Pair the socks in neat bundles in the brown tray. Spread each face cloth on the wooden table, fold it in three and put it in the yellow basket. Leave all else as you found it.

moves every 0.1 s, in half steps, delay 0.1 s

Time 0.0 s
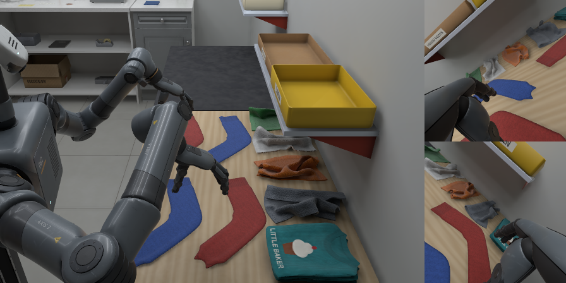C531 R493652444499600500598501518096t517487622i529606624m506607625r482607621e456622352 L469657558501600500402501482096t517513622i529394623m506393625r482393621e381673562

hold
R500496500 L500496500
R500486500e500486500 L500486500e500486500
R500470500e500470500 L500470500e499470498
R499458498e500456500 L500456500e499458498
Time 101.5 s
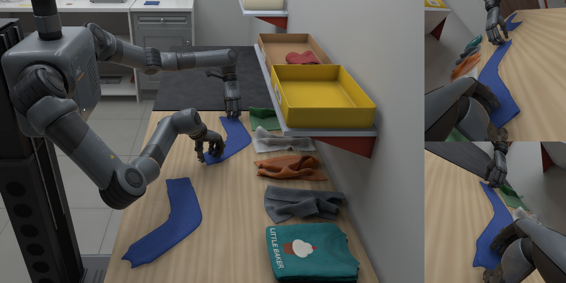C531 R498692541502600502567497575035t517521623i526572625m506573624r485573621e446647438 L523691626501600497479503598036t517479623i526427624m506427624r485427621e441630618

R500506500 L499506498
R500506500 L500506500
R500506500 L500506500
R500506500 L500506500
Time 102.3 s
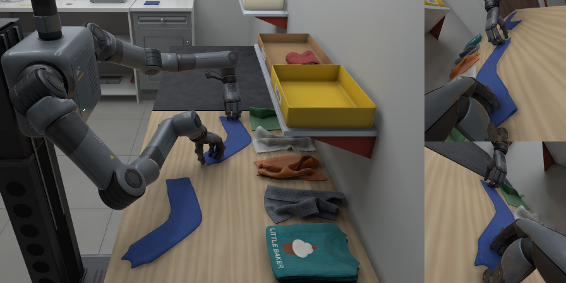C531 R498694541502600502567497575035t517521623i526572625m506573624r485573621e446648438 L523693626501600497479503598036t517480623i526427624m506427624r485427621e442631617

Lm500499500
Lt500499501
Rt501502500i500498500m500498500r500498500 Lt500498501i500502501m500502501r500503500
R501508502t501506499i500496499r501494500 Lt500496500i500501500m500501500r501506500
R502508503t502515497i499491498m500496499 L500508497t501485497i499508499m500505499r501506500
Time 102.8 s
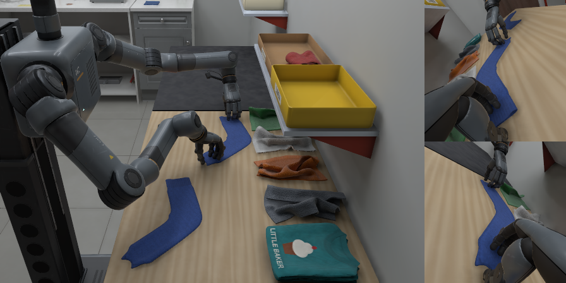C531 R498694541502600502566497575034t516521623i526572625m506572624r485572621e446648438 L523693626501600497479503598036t517480624i526428625m506428625r485428621e442631617

R504508505t503527493i499486496m500493498 L501508494t502473492i499515496m500508497r500505500
R505506504t503527491i499485496m500492498r500498500 L503508493t503471491i499516496m500509498
R504504502t503524491i499485496m500491498r500497500 L502504496t503474490i499516495m500510498r500504500
R502502503t502517492i499488496m500492498r500495500 L500504497t502482492i499513496m500509498r500505500
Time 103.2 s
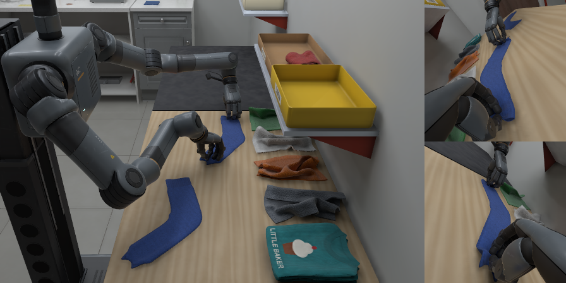C531 R499695541502600502567497575000t519545617i525559622m506564622r486566621e446648439 L523694625501600497479503598000t518455617i525441622m506436622r486434621e442631617

R502504503t502515493i499486495m500493498r500495500 L499504496t502485493i499514495m500508498r500505500
R504506505t503514493i499485495m500494499r501494500 L501506494t503487494i499515495m500506499r500505500
R505506504t503513494 L502506496t503489495m500506499r500505500
R504506502t504514493i499486495m500495499r500496500 L502506496t503488495m500506499r500505500
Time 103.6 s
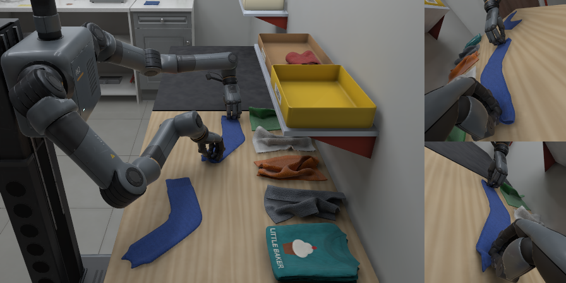C531 R499695542502600503567496575000t517551616i524555622m506557621r486560621e446648440 L523694624501600497479503598000t517450616i524444622m506442622r486440621e442631617

R504506502t503512495r500496500 L502508496m500507499
R505506504t504513494i499487495m500495499 L501508494t503486494i499514495m500507498r500503500
R505508504t505516492i499485494 L501508494t504483491i499516494m500508497
R505508504t505517491m500494498r500498500 L501508494r500502500
